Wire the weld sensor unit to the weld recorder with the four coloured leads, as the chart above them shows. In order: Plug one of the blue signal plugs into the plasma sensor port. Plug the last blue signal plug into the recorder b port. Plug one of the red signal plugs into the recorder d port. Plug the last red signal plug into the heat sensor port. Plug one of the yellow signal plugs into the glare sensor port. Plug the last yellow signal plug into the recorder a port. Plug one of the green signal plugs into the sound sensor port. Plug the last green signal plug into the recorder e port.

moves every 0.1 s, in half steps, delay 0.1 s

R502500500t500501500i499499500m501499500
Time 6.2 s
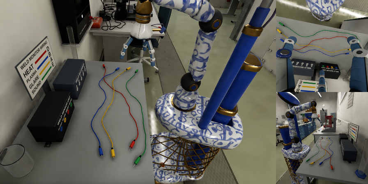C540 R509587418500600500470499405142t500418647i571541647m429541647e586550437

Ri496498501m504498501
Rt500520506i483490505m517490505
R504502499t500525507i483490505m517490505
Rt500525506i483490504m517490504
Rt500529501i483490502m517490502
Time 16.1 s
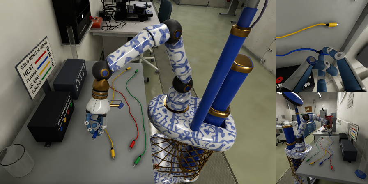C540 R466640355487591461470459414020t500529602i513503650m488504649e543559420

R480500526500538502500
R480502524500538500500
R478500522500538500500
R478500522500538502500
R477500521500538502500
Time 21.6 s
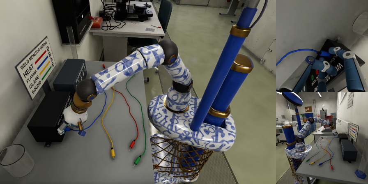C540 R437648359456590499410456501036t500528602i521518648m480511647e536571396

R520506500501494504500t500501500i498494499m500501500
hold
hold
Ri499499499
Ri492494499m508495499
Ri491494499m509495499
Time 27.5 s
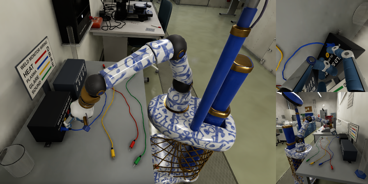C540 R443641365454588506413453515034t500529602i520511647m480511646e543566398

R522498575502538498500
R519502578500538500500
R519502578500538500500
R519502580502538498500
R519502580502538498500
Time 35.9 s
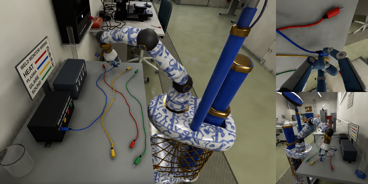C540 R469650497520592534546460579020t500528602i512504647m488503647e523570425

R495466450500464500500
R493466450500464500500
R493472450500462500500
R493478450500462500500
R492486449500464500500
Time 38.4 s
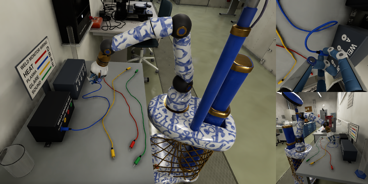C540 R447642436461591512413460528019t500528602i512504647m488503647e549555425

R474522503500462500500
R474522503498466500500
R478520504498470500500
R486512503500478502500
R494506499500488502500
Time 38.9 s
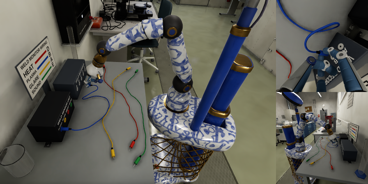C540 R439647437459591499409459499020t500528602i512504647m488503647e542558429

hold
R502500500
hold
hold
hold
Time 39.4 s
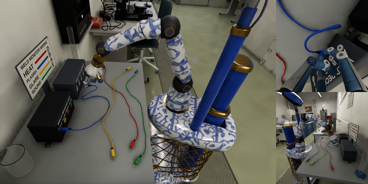C540 R438648437459591498409459496019t500528602i512504647m488503647e541558429

R501500504500498502500
R496498511
R493498516501498504500
R489498516501496506500
R489500508
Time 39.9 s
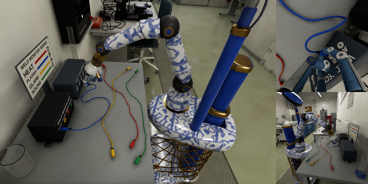C540 R436647440456590497410456494020t500528602i512504647m488503647e541558431

R488500502
R486500499
R481500497
R481502497
R484500499
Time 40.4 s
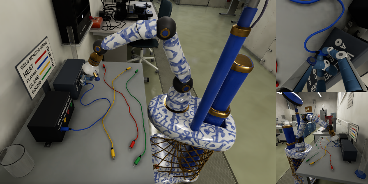C540 R431647440456590497410456493019t500528602i512501647m488500646e537560431

R494500499
R502500500
hold
hold
hold
Ri507504499m493504499
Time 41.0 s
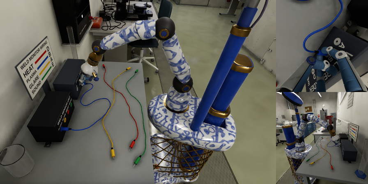C540 R431647440456590497410456493019t500528602i512500646m488499645e536560431

hold
hold
Rt500500498i508506500m493506500
Rt500500497i504507501m495508501
Ri502506501m497507502
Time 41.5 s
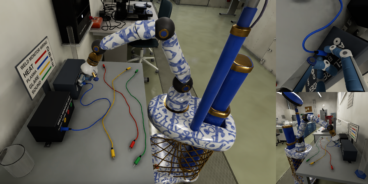C540 R431647440456590497411456493031t500528601i521506645m480506644e536560431

Ri499504501m500505502
Rt500500501i499502501
hold
Ri499501500m501501500
Rt500500502
hold
R506502499
R516504499500502502500
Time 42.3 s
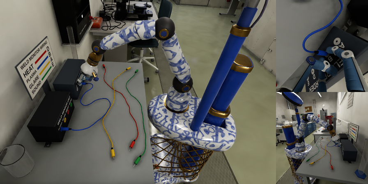C540 R431647440456590497411456493033t500528602i520511646m480511646e536560431

R526504499
R530502498501504504500
R528504499499504504500
R518502499
hold
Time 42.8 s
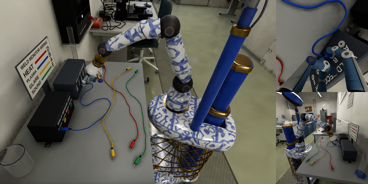C540 R437648440453588498412453496033t500528602i520511646m480511646e542557431

hold
hold
Ri493496501m507496501
Ri491495500m508495500
Ri491495499m509495499
Ri489494496m511494496
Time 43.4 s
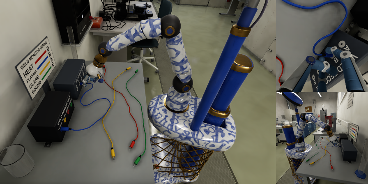C540 R437648440453588498412453496025t500528602i514508647m485508647e542558431

Ri489494496m512494496
Ri488494495m512494495
Ri487494494m513495494
Ri487495493
Rt500500499m513496494
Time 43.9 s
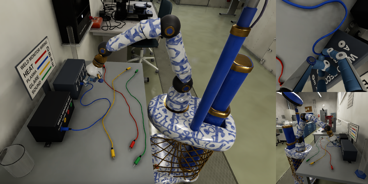C540 R437648440453588498412453496016t500528602i509503646m490503646e542558431

Rt500500498
Rm513497494
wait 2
R502500500
R496498499
R487498498
R479498498
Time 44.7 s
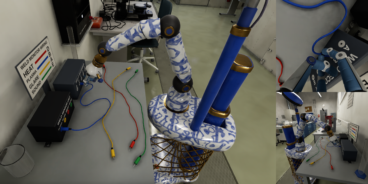C540 R436648440454589498412453496015t500528600i509501646m491501646e541558431

R471500497
R467500498i488503495m512505496
R471502497t500499499i489506497m511508498
R475502497i487507497m512508497
R477502496
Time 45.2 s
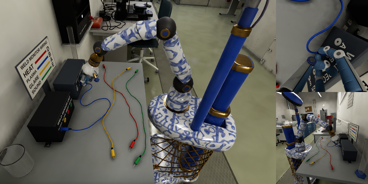C540 R431648440454589498411454496021t500528600i510490641m491490642e536560430

R481502497
Rt500501501
hold
R487504498
R498502498
R508502499e493506493
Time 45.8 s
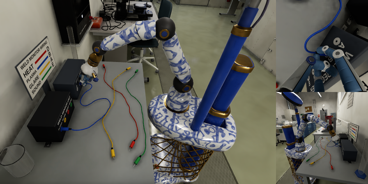C540 R431647440454589498411454496023t500528600i509487640m491487640e536560430

R516502499
R520502498
R514502499t500499499
Ri487499494m514500494
R504500499i487497492m514498492
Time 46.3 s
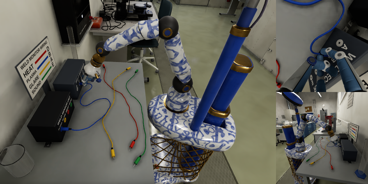C540 R434648440453588498412453496015t500528600i509499645m491500645e540559430

Rt500500501
hold
Rt500501502
Rt500501502i507504499m493504499
Ri507504500
Rt500500498i507504499m493504499
Ri507505499m493505499
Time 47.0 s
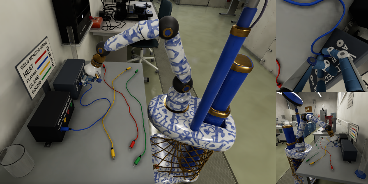C540 R435648440453588498412453496023t500528602i514503644m485503644e540559430

Ri508507502m492507502
Ri505507503m495507503
Rt500500501m498505503
hold
Rt500500502i499501501m501501501
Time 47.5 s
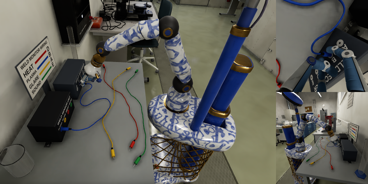C540 R435648440453588498412453496034t500528601i520511647m480511647e540559430

hold
Rt500500502
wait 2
R506494499500502500500
R510488500500506500500
R519474503502516500500
R526464507502524500500
R526470528500530498500
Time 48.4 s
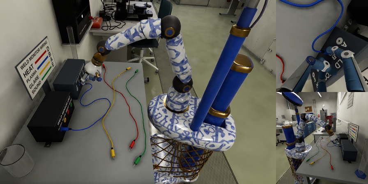C540 R436645440454589501411454501033t500528603i520511647m480511647e543557429

R522484551500536498500
R516496564502538498500
R517502570502536498500
R516502574500538498500
R516502576500538498500
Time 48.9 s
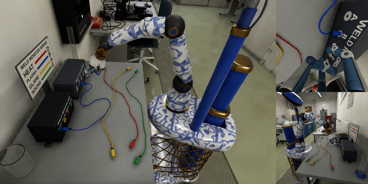C540 R442641455458589515416455530033t500528603i520511647m480511647e545556428

R516504574500538498500
R514502573500538498500
R514504573500538498500
R512506573500538500500
R513510571500536500500
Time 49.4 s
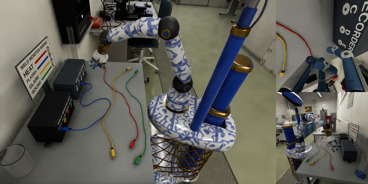C540 R445642476468591528431458559033t500528603i520511647m480511647e540559428

R513514571500538498500
R513518567500538498500
R510520565500536500500
R512518563500534500500
R511516557500532500500
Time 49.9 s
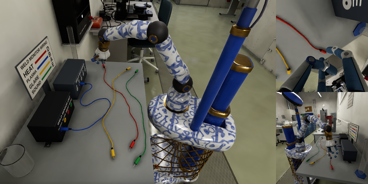C540 R448646498482591536459459582033t500528603i520511647m480511647e526567431

R507510537500520500500
R505504517500510500500
hold
hold
R504502499
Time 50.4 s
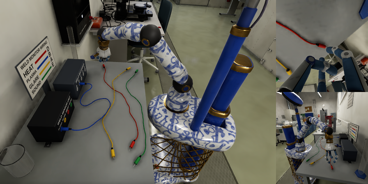C540 R449648505487592538470460587033t500528603i520511647m480511647e523569433

hold
hold
hold
R502514502
R503532504
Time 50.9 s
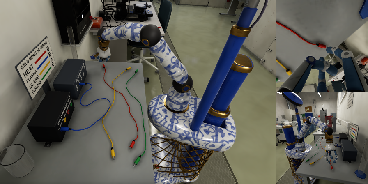C540 R449650506487592538470460587033t500528603i520511647m480511647e522570433

R503546504
R502550502502500502500
R502536500
R502518498
R504506499
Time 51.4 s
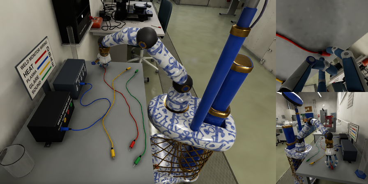C540 R449660506487591539470459586033t500528603i520511647m480511647e519573433

hold
hold
hold
Ri492496500m508496500
hold
Ri491495500m509496500
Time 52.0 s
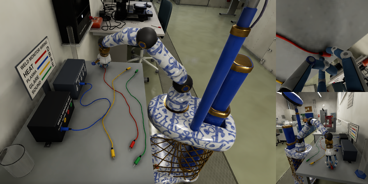C540 R449660506487591539470459586029t500528603i517510647m483510647e519573433

Ri490494498m510494498
Ri490493497m510494497
Ri489493496m512494496
Rm512495495
R504504497m512497495
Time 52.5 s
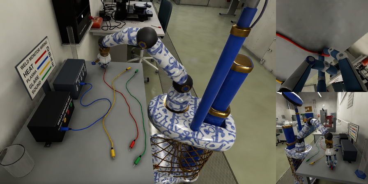C540 R449659507486591539471459586021t500528603i512506648m488505648e519573433

Ri490496495
hold
hold
R504492497500492498500
R506480499500484498500
R506474501500482500500
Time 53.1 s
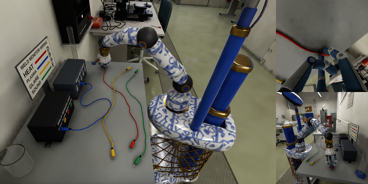C540 R449658506485591538467459585020t500528603i513504648m488504648e521571434

R504474501500484500500
R504484499500490500500
hold
hold
hold
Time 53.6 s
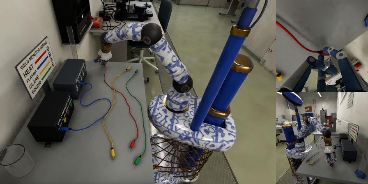C540 R450654506482591537459459581020t500528603i513504648m489504648e524568435

R503496495500498500500
R504488491500494500500
R506472477500484500500
R508458464500476500500
R510448457500470500500
R507448452498466500500
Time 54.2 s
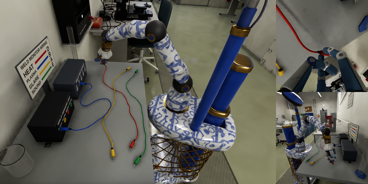C540 R450648502478591534450459576020t500528603i513504648m489504648e530564435

R506462444500466500500
R507480438500466500500
R504492434500466500500
R504498432500466500500
R501500431500466500500
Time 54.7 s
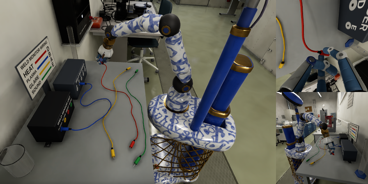C540 R451640484467591525426459553020t500528603i513504648m489504648e545556434

R501500431498466500500
R502502433498466498500
R498502435500466498500
R492508447500466500500
R485512462498468500500
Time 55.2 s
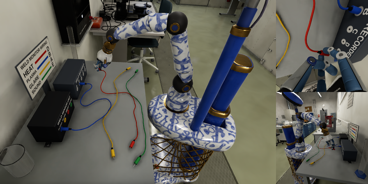C540 R449640465461591513413459526020t500528603i513504648m489504648e550555434

R474520482498468500500e449518501
R467526496500470500500e438524507
R465528500500472500500e438526516
R470524502498474502500e442528519
R480514500498482502500e458522514
